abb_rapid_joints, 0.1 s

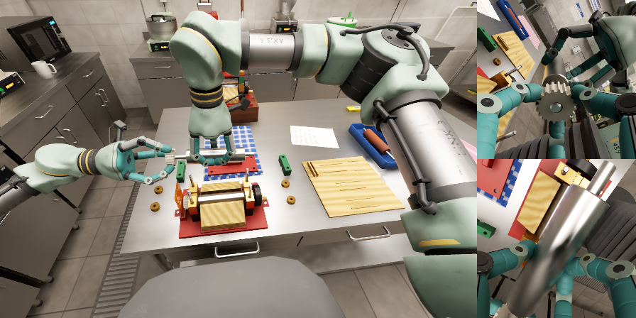R joints 107 13 -89 98 -110 113 49, 442 9 245, -1 0 -100, -100 0 1, 26, tips 0 -32 147, 6 14 140, -6 14 140. L joints 54 59 -58 106 -39 57 -97, 452 120 249, 0 -100 -3, 0 -3 100, 33, tips 0 24 145, 22 -12 146, -21 -12 146. Torso joints 382. Base. Head -7 45. Camera 109 -8 569, 70 -9 -71, -12 -99 0
T_ROB_R: MoveAbsJ [107.0,12.5,-88.9,97.7,-109.9,113.0,48.6], vmax, fine, tool0;
T_ROB_R: g_MoveTo 25.7;
T_ROB_R: Set_thumb [0.0,-32.3,147.2];
T_ROB_R: Set_index [5.8,13.9,139.8];
T_ROB_R: Set_middle [-6.4,13.9,139.9];
T_ROB_L: MoveAbsJ [53.7,59.0,-57.7,106.5,-39.1,57.0,-97.2], vmax, fine, tool0;
T_ROB_L: g_MoveTo 33.1;
T_ROB_L: Set_thumb [0.0,24.4,145.4];
T_ROB_L: Set_index [21.8,-12.1,145.7];
T_ROB_L: Set_middle [-21.1,-12.0,145.9];
Set_torso [382.1];
Set_base [0.0,0.0,0.0];
Set_head [-6.9,44.6];

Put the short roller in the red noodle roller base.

T_ROB_R: MoveAbsJ [107.5,12.5,-88.8,97.7,-109.8,113.3,48.5], vmax, fine, tool0;
T_ROB_R: g_MoveTo 10.7;
T_ROB_R: Set_thumb [0.0,2.8,130.1];
T_ROB_R: Set_index [-7.7,-4.4,127.1];
T_ROB_R: Set_middle [7.5,-4.5,127.0];
T_ROB_L: MoveAbsJ [53.7,59.0,-57.8,106.8,-39.1,56.5,-96.9], vmax, fine, tool0;
T_ROB_L: g_MoveTo 18.3;
T_ROB_L: Set_thumb [0.0,14.8,141.6];
T_ROB_L: Set_index [9.2,-5.5,140.6];
T_ROB_L: Set_middle [-8.5,-4.5,140.8];
Set_base [0.0,0.1,0.0];
